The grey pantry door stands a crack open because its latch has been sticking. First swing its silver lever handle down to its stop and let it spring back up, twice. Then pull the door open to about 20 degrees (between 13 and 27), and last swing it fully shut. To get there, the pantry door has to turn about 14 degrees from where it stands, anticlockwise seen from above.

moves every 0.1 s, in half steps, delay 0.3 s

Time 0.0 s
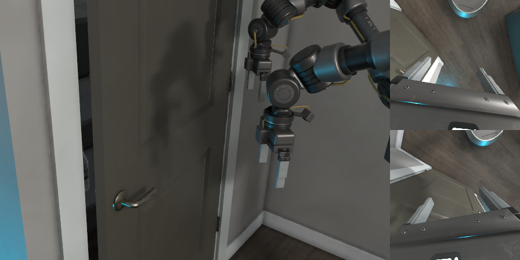C525 R558625600500600500519500402110e616539620 L555634486500600500519500402110e609541450

hold
R500504500 L500504500
R500512500e500514500 L500514500e500514500
R500526500e500528500 L500526500e500528500
R500540500e500540500 L500540500e500540500
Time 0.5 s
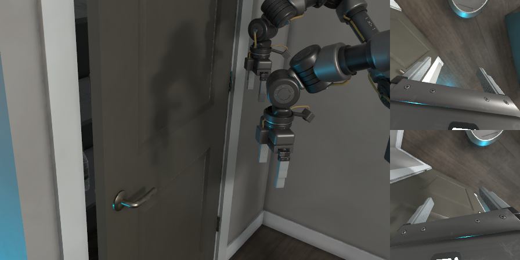C525 R558625600500600500519500402110e616539620 L555634486500600500519500402110e609541450

R500552500e498546502 L500550500e498546500
R502556500e498550502 L500556498e496548501
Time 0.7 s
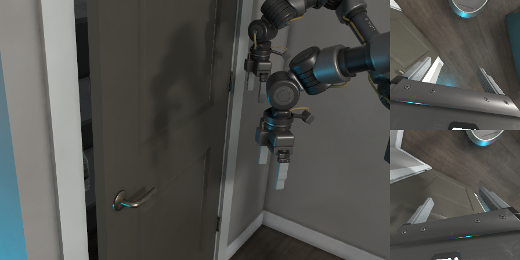C525 R558628600500600500519500402110e616542620 L555637486500600500519500402110e609544450

R500550500e498548502 L500550498e498546498
R500542498e500544500 L500544500e500544498
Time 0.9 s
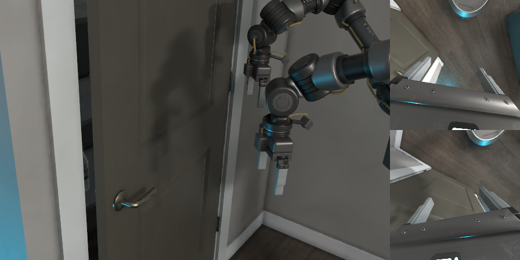C525 R558632600500600500519500402110e616544620 L555641486500600500519500402110e609546450

R500542498e500544500 L502542500e500544500
R502542498e500544500 L502542500e500544500
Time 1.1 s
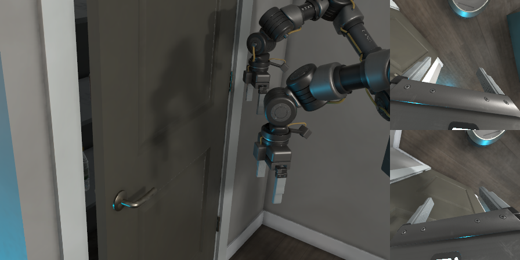C525 R558639600500600500519500402110e616551620 L554648486500600500519500402110e608553450

R502544500e500544500 L502542500e500544500
R500544500e502544500 L500544500e500544500
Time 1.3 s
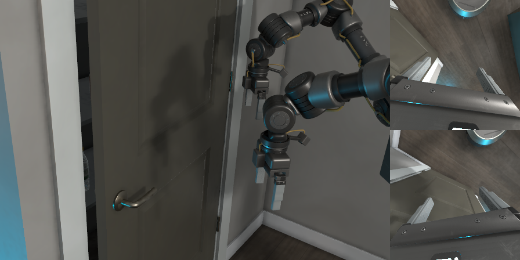C525 R558642600500600500519500402110e615554620 L554651486500600500519500402110e608556450

R500542500e502544500 L500542500e502544500
R500544500e500546500 L500544498e500544500
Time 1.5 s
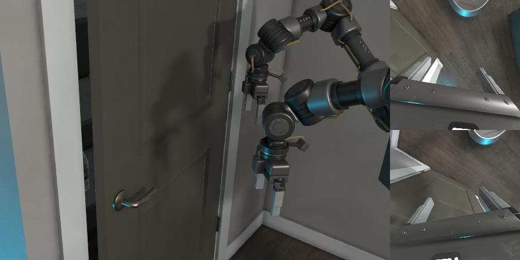C525 R558647599500600500519500402110e615560620 L555656486500600500519500402110e608562450

R500542500e500544500 L500542498e500544500
R500542500e500542500 L500542500e500544500
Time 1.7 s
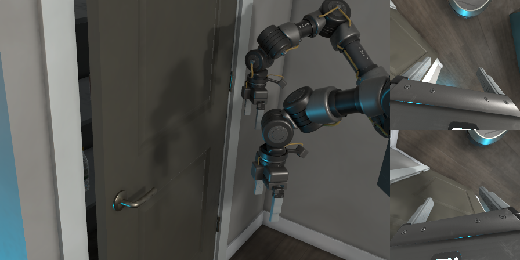C525 R558652600500600500519500402110e616565620 L555661486500600500519500402110e608567450

R500538500e502542498 L500540500e502542500
R500530500e505538495 L500532500e506538501
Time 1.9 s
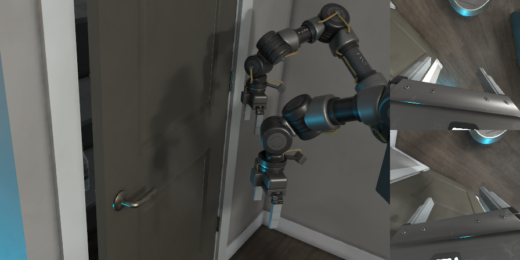C525 R558655600500600500519500402110e616567620 L555664486500600500519500402110e608569450

R502518500 L502518500e504524501
hold
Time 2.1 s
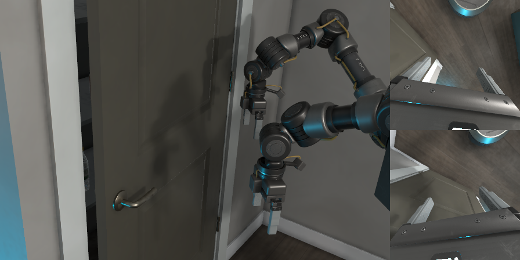C525 R558661600500600500519500402110e616574620 L555669486500600500519500402110e608576450

hold
hold
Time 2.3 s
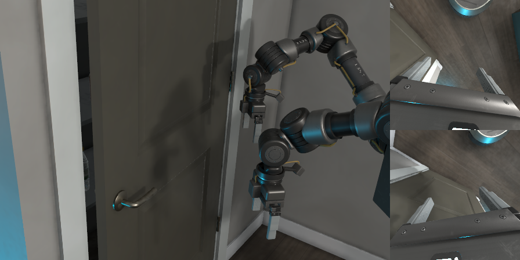C525 R558663600500600500519500402110e616576620 L554672486500600500519500402110e609578450

hold
hold
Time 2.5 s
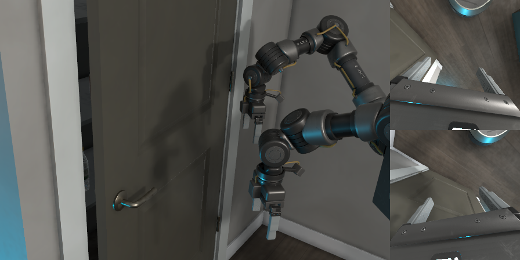C525 R558663600500600500519500402110e616577620 L555671486500600500519500402110e609578450

R497506508499496506500
R495512521498490516500
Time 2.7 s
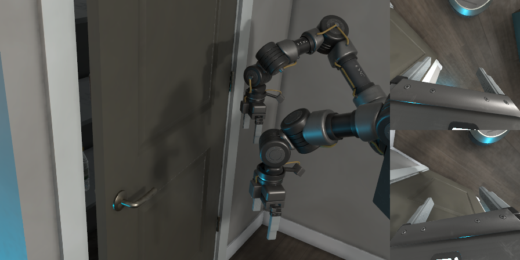C525 R558663600500600500519500402110e616577620 L555672486500600500519500402110e609578450

R491520540496484527500 L500500500
R487526550493480537500
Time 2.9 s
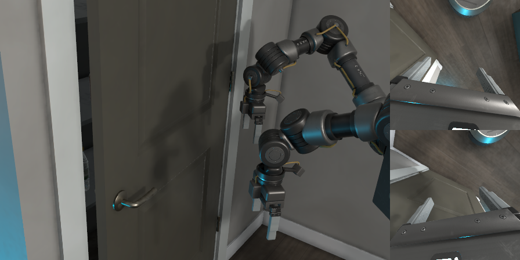C525 R558663600499600500520500402110e617577620 L555672486500600500519500402110e609578450

R483530553494476543500
R478534546497474549496
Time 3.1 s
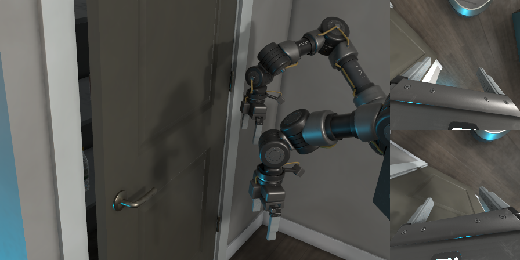C525 R557665604490599498525501403110e621581626 L555672486500600500519500402110e609579450

R467544527499476551500
R454558506499478551490e546636564
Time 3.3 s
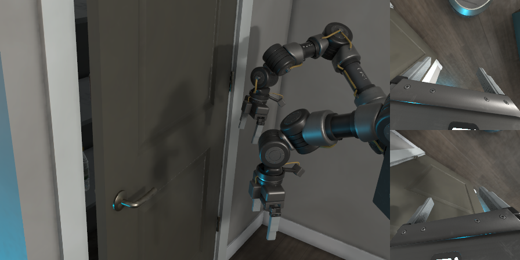C525 R555668609476597494532503405110e629589636 L555672486500600500519500402110e609579450

R435576483497480551500e520626542
R420586463497484549493
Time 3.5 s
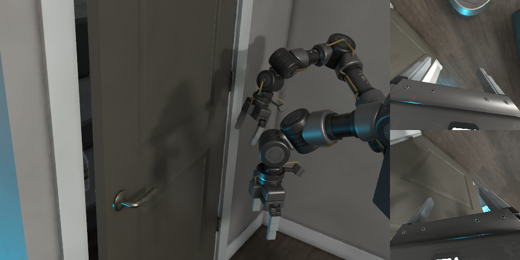C525 R553671612463593492538507408109e633595641 L555672486500600500519500402110e609579450

R411586446500490542500
R408580436503494534493
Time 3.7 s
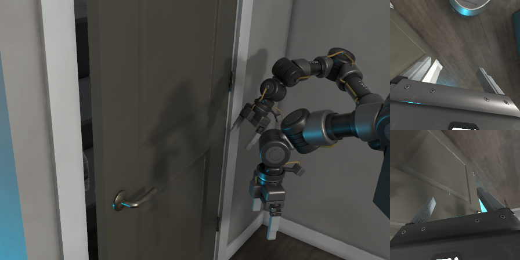C525 R546679612445583487544515412100e639616649 L555672486500600500519500402110e609579450

R404572425510498525500e417688473
R402562419515502520494
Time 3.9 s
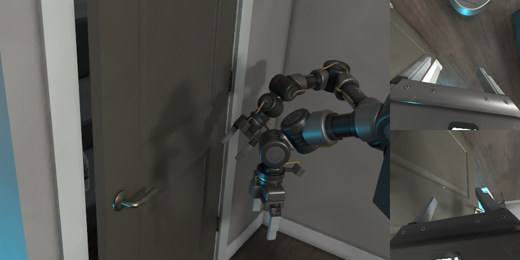C525 R538688607434573484545521413093e635627651 L555672486500600500519500402110e609579450

R403550413520502515500
R408546408526504512493
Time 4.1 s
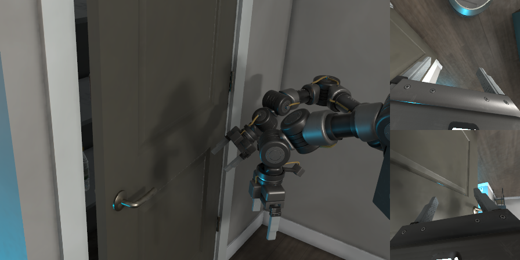C525 R528696599428567484544528415086e627646649 L555672486500600500519500402110e609579450

R414538403532504510500
R417534399535504507493
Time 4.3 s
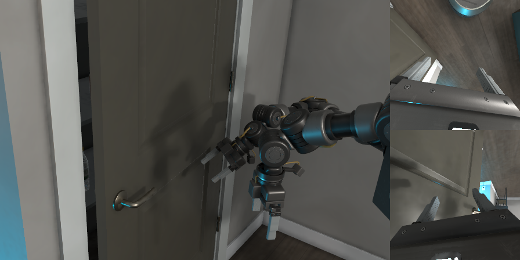C525 R520700593424564488543534416080e622655645 L555672487500600500519500402110e609579450

R422530394539504505500
R429524395541506504494
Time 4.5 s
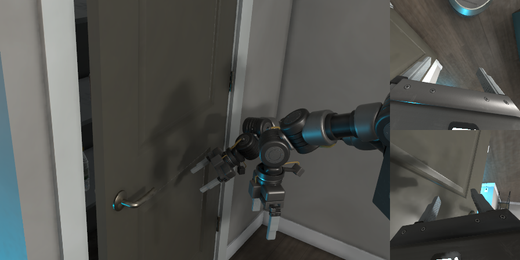C525 R511704583422562494540543419073e611669636 L555672486500600500519500402110e609579450

R440506403546506508500
R454488418552506511493e421468410
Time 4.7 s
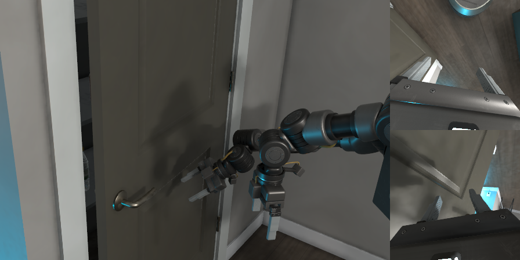C525 R502707573420561503539554425066e600677624 L555672486500600500519500402110e609579450

R469470440553506517500
R480458456553504521497
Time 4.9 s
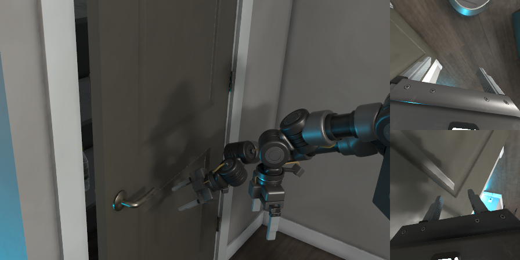C525 R495709562420558512537565433060e591681612 L554672486500600500519500402110e609579450

R489454467552500523500
R494454471548496524500
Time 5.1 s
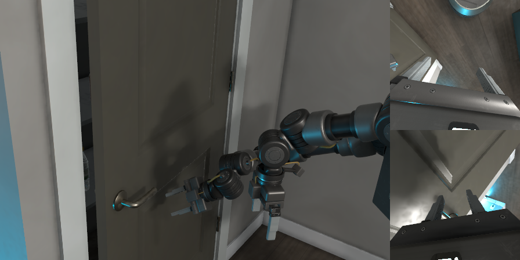C525 R491707553418551524533578446053e583679602 L555672486500600500519500402110e609579450

R499460476544496522500
R501466476537494519500
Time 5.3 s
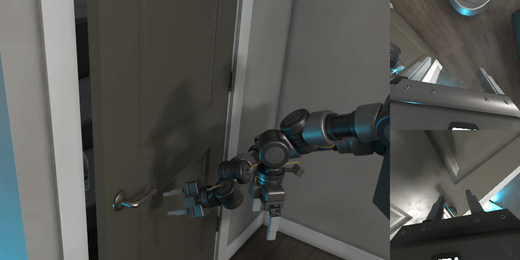C525 R489701548413536535524591465050e574667594 L555672486500600500519500402110e609579450

R501476482528494514500
R500484488518496510500
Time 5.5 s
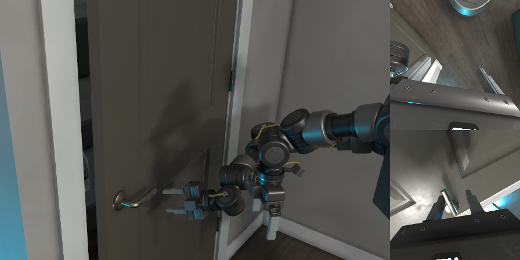C525 R489697546411526537518596476050e571663592 L555672486500600500519500402110e609579450

R501494494509498505500
hold
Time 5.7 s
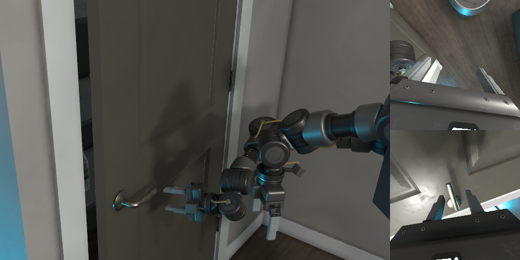C525 R489693544408514538511599491050e567654586 L555672486500600500519500402110e609579450

hold
R502500500
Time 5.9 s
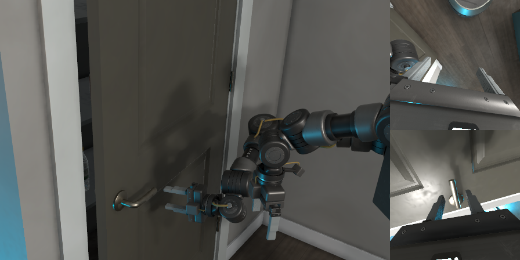C525 R489692543408511538509599494050e567653585 L555672486500600500519500402110e609579450

hold
R494500503
R481502507
R465504511
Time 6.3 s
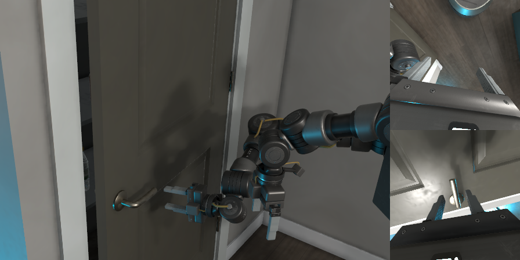C525 R489692543408510537509599495050e566652585 L555672486500600500519500402110e609579450

R450506515
R440510519
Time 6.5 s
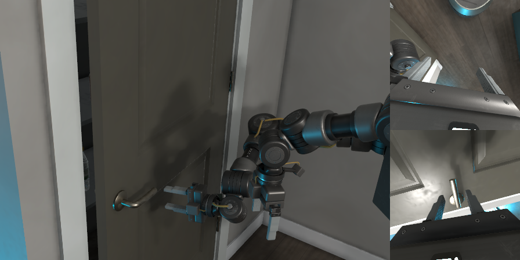C525 R488692543408510537509599495050e566652585 L555672486500600500519500402110e609579450

R441514523
R448514519498500500500
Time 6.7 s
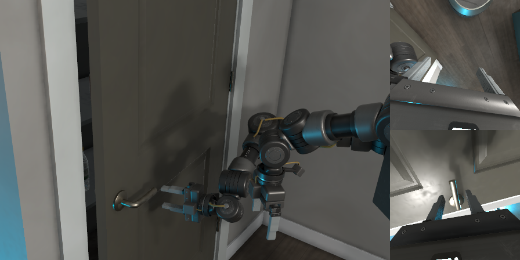C525 R485693544408510537509599495050e566651583 L555672486500600500519500402110e609579450

R462516516
R477522507490500503500
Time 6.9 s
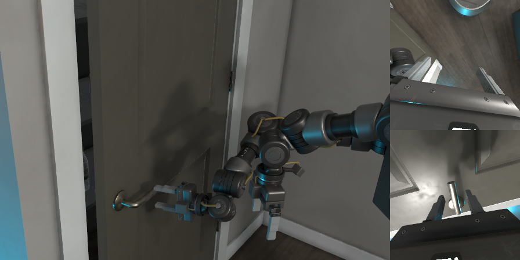C525 R478694547408510538509599495050e564648579 L555672486500600500519500402110e609579450

R488536500477500511500
R495544491468498517500
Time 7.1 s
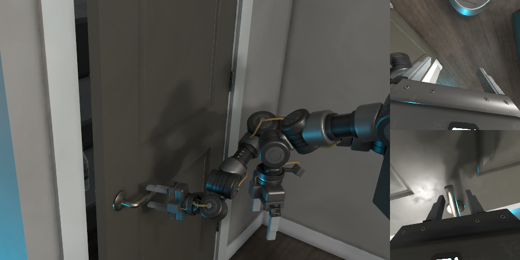C525 R474695548408510538508599494050e564648578 L555672486500600500519500402110e609579450

R494548485466498517500
R493546481466500517500
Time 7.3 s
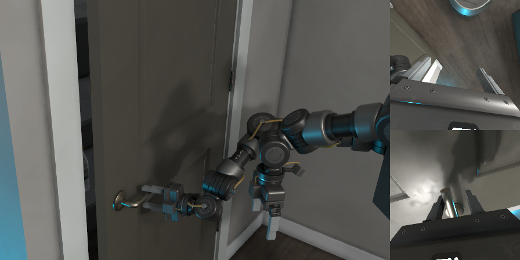C525 R471697549408510538508599492050e564649576 L555672486500600500519500402110e609579450

R493544479466500517500
R490542475464498517500
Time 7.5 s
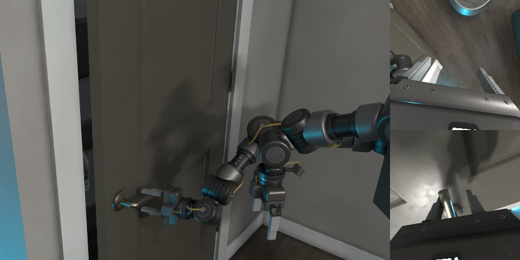C525 R470701549407508536500598478052e564653573 L555672486500600500519500402110e609579450

R490540473464498517500
R490536471464498517500
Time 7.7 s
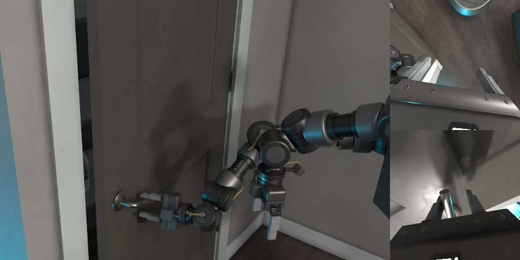C525 R469704548407507536495595470052e564655572 L555672486500600500519500402110e609579450

R490532469466498517500
R492528473474498514506
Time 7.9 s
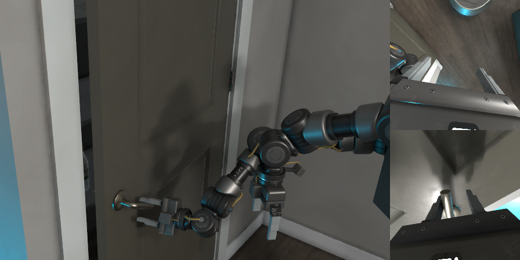C525 R468707546406505535489590458053e565659569 L555672486500600500519500402110e609579450

R497526478486498504500
R499528480
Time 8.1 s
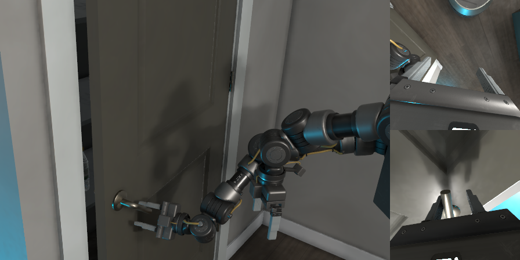C525 R466710543406502534481581445054e566665564 L555671486500600500519500402110e609579450

R499528480
hold
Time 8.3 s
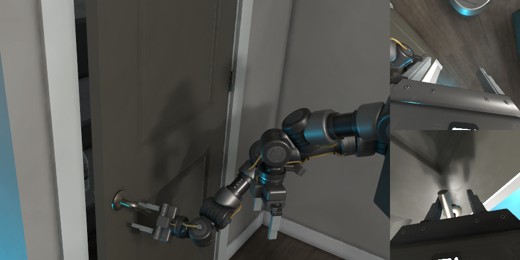C525 R466709543406499535477576439055e566666563 L555671487500600500519500402110e609579450

hold
hold
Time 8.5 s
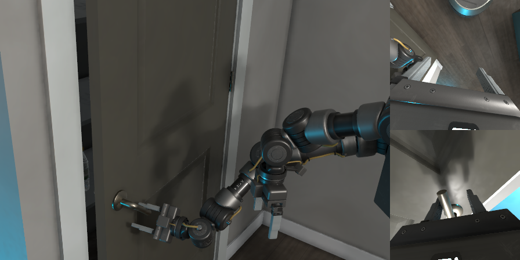C525 R466709542406499535476574438056e566666563 L556671486500600500519500402110e609579450

hold
R505520491514496488500
R510512501527496480490e493470523
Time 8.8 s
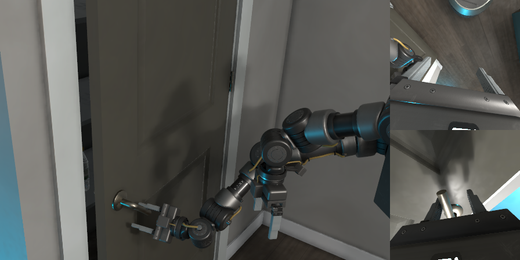C525 R466709542406499535476574438056e566666562 L556671486500600500519500402110e609579450

R512500510535498477495e492456529
R510488517537498477500
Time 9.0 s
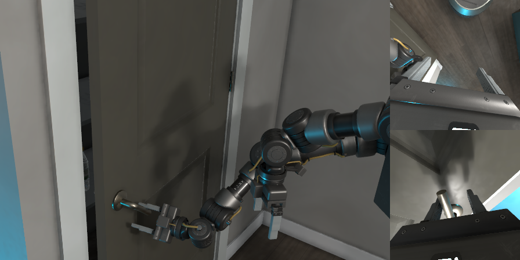C525 R466709542406499535476575438056e566666562 L555671486500600500519500402110e609579450

R509478519537498477500
R508476517537500477500
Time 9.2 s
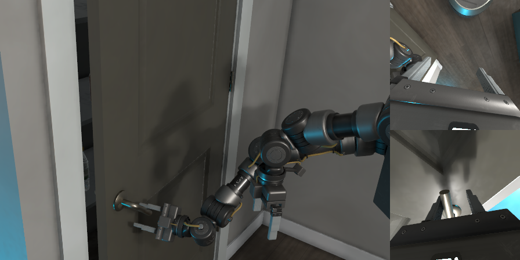C525 R468709544406502534483584449051e565661566 L555672486500600500519500402110e609579450

R508474515537500479500
R508474513537500479500
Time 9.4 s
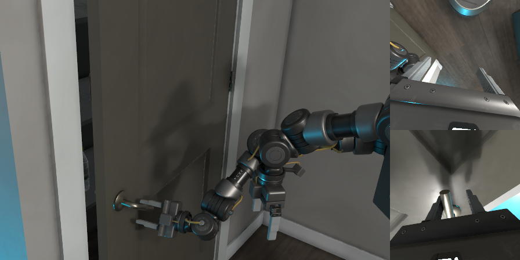C525 R468707545406504534488589457052e564659568 L555672486500600500519500402110e609579450

R506474511535500479500
R503478510532500481500
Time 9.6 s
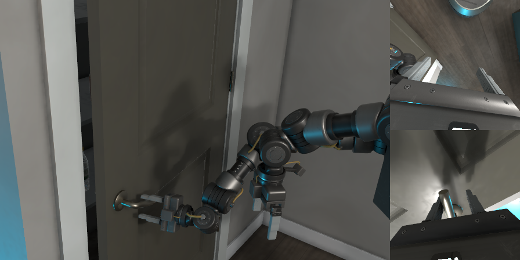C525 R469703547407506535494595468052e564655572 L555671486500600500519500402110e609579450

R501482506520500487500
R500492502511500492500
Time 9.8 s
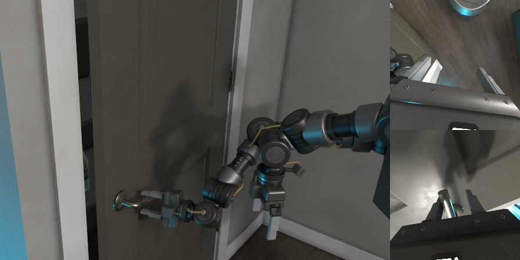C525 R470700549407508536502598483051e564650575 L555672486500600500519500402110e609579450

R500514498492500503500
R497532490476500514500 L500500498
